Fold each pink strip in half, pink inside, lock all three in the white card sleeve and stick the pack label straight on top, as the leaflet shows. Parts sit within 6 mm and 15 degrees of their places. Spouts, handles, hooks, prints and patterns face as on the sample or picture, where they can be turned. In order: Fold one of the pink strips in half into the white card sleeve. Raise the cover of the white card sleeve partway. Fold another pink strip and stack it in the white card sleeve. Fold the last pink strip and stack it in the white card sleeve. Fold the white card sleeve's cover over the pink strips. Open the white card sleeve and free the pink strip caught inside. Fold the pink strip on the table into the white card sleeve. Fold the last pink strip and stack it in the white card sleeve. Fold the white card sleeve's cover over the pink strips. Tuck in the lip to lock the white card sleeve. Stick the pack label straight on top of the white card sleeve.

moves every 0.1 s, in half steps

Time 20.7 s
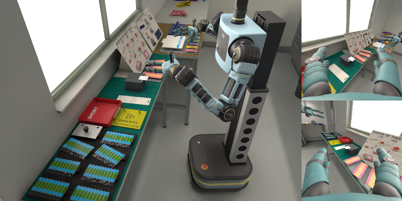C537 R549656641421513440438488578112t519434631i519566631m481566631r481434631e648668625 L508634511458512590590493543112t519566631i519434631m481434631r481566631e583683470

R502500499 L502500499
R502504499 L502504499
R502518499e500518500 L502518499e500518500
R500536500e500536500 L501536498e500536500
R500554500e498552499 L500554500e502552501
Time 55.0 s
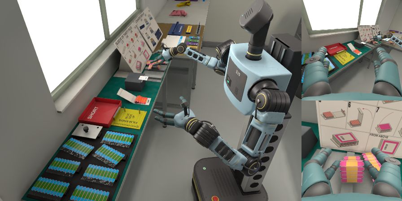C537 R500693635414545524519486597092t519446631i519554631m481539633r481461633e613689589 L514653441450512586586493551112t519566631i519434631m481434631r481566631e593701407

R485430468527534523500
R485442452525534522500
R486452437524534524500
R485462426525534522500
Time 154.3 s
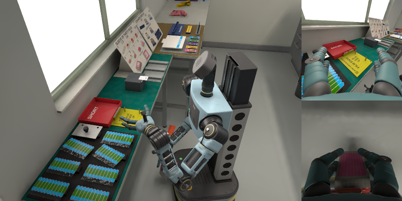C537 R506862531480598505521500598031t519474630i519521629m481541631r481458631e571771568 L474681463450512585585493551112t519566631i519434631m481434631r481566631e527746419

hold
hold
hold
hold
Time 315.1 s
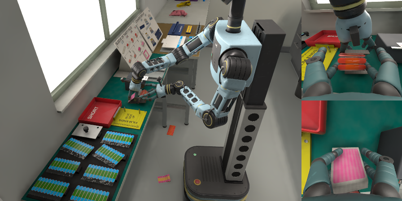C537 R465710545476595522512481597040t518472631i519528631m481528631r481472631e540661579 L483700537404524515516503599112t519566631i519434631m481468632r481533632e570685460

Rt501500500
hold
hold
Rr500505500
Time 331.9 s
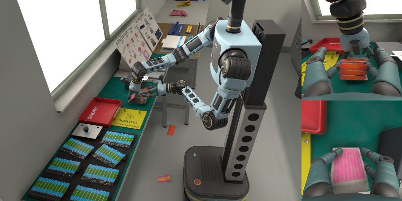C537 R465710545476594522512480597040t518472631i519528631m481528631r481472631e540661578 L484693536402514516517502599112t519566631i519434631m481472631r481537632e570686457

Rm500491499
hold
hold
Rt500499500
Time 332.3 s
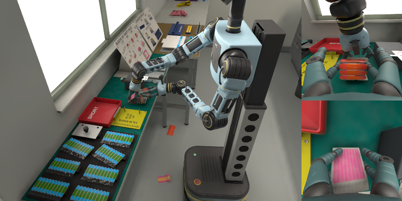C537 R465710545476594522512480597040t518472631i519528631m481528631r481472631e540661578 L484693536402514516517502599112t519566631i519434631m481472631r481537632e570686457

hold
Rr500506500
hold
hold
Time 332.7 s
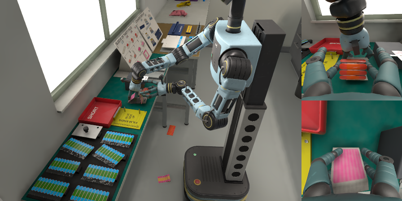C537 R465710545476595522512480597040t519472631i519528631m481528631r481472631e540661578 L484693536402514516517502599112t519566631i519434631m481472631r481537632e570686457

hold
hold
hold
hold
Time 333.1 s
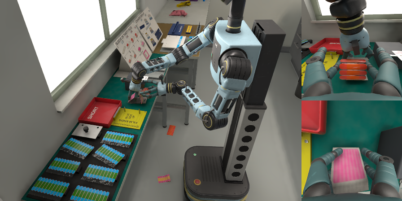C537 R465710545476595522512480597040t519472631i519528631m481528631r481472631e540661578 L484693536402514516517502599112t519566631i519434631m481472631r481537632e570686457

Rm500491498
hold
hold
Rr500507499
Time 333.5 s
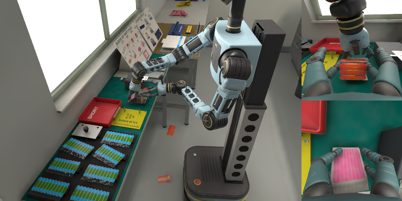C537 R465710545476595522512480597040t519472631i519528631m481528631r481472631e540661578 L484693536402514516517502599112t519566631i519434631m481472631r481537632e570686457

hold
hold
hold
hold
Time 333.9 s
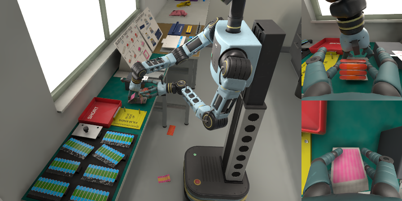C537 R465710545476595522512481597040t519472631i519528631m481528631r481472631e540661578 L484693536402514516517502599112t519566631i519434631m481472631r481537632e570686457

hold
hold
hold
hold
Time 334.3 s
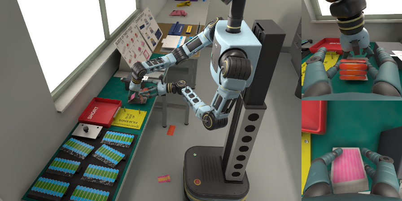C537 R465710545476595522512481597040t519472631i519528631m481528631r481472631e540661578 L484693536402514516517502599112t519566631i519434631m481472631r481537632e570686457

hold
Rt500500501r500507500
Rm500492498
hold
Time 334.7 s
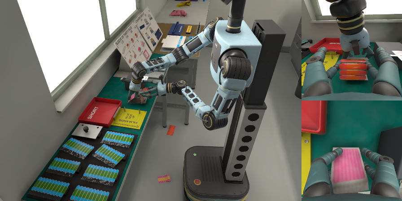C537 R465710545476595522512481597040t519472631i519528631m481528631r481472631e540661578 L484693536402514516517502599112t519566631i519434631m481472631r481537632e570686457

Rm500492499r500507500
hold
Rt500499499
hold
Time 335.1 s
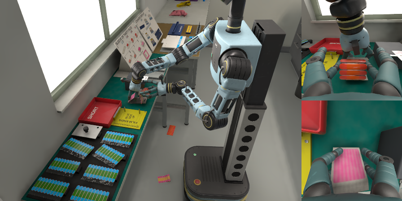C537 R465710545476595522512481597040t519472631i519528631m481528631r481472631e540661578 L484693536402514516517502599112t519566631i519434631m481472631r481537632e570686457

Rr500507499
hold
hold
hold
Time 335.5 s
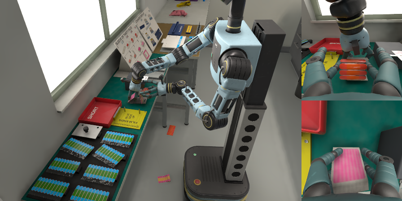C537 R465710545476595522512481597040t519472631i519528631m481528631r481472631e540661578 L484693536402514516517502599112t519566631i519434631m481472631r481537632e570686457

hold
hold
Rm500491498
Rt499499501
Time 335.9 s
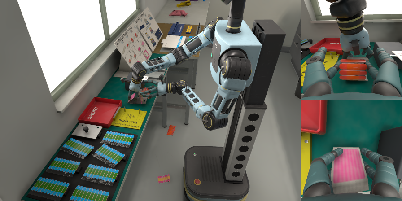C537 R465710545476595522512480597040t519472631i519528631m481528631r481472631e540661578 L484693536402514516517502599112t519566631i519434631m481472631r481537632e570686457

hold
hold
hold
L502502499
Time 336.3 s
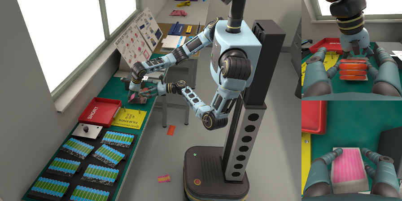C537 R465710545476594522512481597040t518472631i519528631m481528631r481472631e540661578 L484693536402514516517502599112t519566631i519434631m481472631r481537632e570686457

L504506501m500505499
L505508504499498498500m500506499
Rm500491499 L507508504
Rr500506500 L507504504499494498500
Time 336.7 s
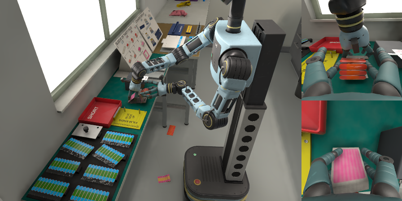C537 R465710545476595522512481597041t518471631i519528631m481528631r481472631e540661578 L485694536402515515516503599112t519566631i519434631m481472631r481537632e570686458

L505502504500492500500m500507499
L505500504500490500500
L505500504500490500500
Rm500490498r500505499 L505498504500490500500
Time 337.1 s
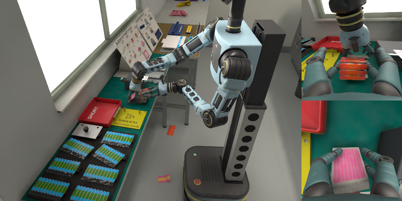C537 R465710545476595521511481597041t518471632i519528631m481529631r481473631e540661579 L485694537402515510510503599112t519566631i519434631m481471632r481537632e571686461

L506498502500488500500
Rr500504499 L506498502500488500500
Rt500501499 L506498502500488500500
Rm500490498 L505498504500490500500
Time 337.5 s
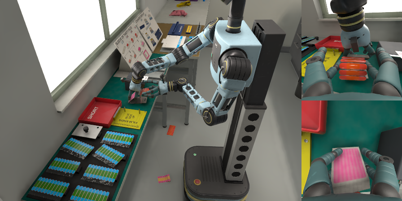C537 R465710545475595521511481598041t518471631i519528631m481528631r481473631e540661579 L486694537401516504504503600112t519566631i519434631m481471632r481536632e571685465

Rm500490498r500503500 L505500504500490500500
Rt500501500 L505498504500490500500
Rr500502500 L506498502500488500500
Rm500493499 L506498502500488500500
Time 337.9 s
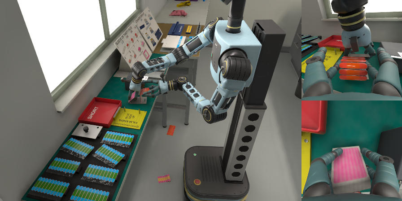C537 R465710545475595521511481598040t518472631i519528631m481525631r481473631e540662579 L486694537401516498499503600112t519566631i519434631m481471632r481535632e571685468

Rm500494499r500502500 L506498502500490500500
Rm500495499 L506498502500492500500
Rm500496499
Rm500497499r500501500
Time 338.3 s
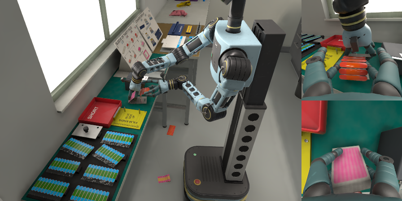C537 R465710545475595521511481598040t518472631i519528631m481524630r481473631e540662579 L486694538401515494494503600112t519566631i519434631m481471632r481534632e572684471

Rm500498500
Rm500499500
hold
Rt501500500m500499500
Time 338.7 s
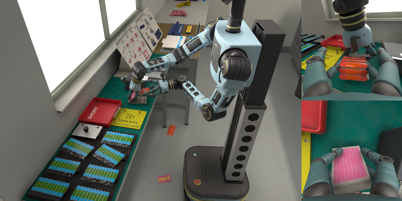C537 R465710545475595521511481598040t518472631i519528631m481525631r481473631e540662579 L486694538401515493494503600112t519566631i519434631m481471632r481534632e572684471

Rm500499500r500500501
Rt500500501m500500501
hold
hold
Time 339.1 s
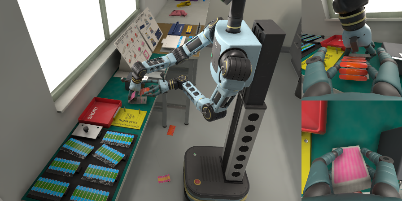C537 R465710545475595521511481598040t519473632i519528631m481528632r481472632e540662579 L486694538401515493494503600112t519566631i519434631m481471632r481534632e572684471

Rm500499500
Rm500499499
hold
Rr500501499
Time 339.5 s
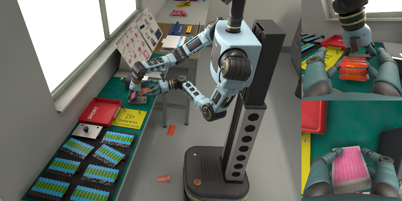C537 R465710545475595521511481598039t519473632i519528631m481528631r481472632e540662579 L486694538401515493494503600112t519566631i519434631m481472632r481534632e572684471

Rt500499499
hold
hold
Rt499499500
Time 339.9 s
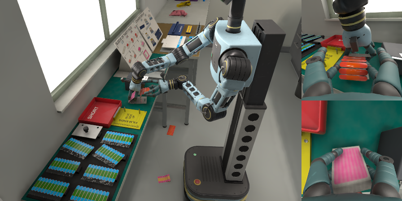C537 R465710545475595521511481598040t519472631i519528631m481528631r481472631e540662579 L487694538401515493494503600112t519566631i519434631m481472632r481534632e572684471

Rt499499500r500501500
hold
hold
hold
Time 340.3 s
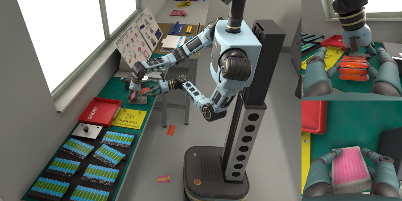C537 R465710545475595521511481598040t518472631i519528631m481528631r481472631e540662579 L487694538401515493494503600112t519566631i519434631m481472632r481534632e572684471

hold
Rt500499501
hold
hold
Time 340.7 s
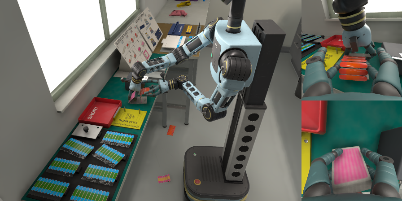C537 R465710545475595521511481598041t518472631i519528631m481528631r481472631e540662579 L487694538401515493494503600112t519566631i519434631m481472632r481534632e572684471

hold
hold
Rt501499500m500499500
Rm500500501
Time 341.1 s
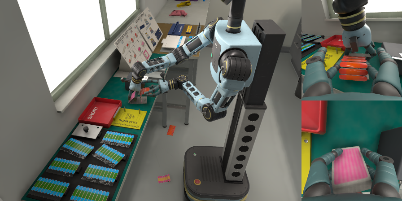C537 R465710545475595521511481598041t519471631i519528631m481528631r481472631e540662579 L487694538401515493494503600112t519566631i519434631m481472632r481534632e572684471

hold
hold
Rt500500499
Rm500499499
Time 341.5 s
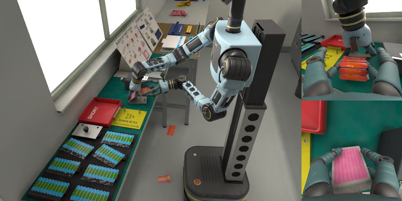C537 R465710545475595521511481598041t519471631i519528631m481529632r481472631e540662579 L487694538401516493494503600112t519566631i519434631m481472632r481534632e572684471

Rt499501500
hold
Rm500499499
hold
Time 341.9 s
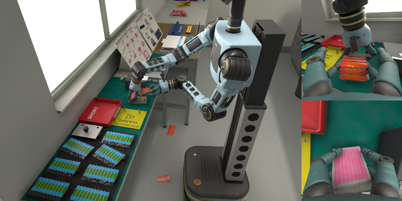C537 R465710545475595521511481598040t518472631i519528631m481529631r481472631e540662579 L487694538401516493494503600112t519566631i519434631m481472632r481534632e572684471

Rm500498500
hold
hold
Rr500500501
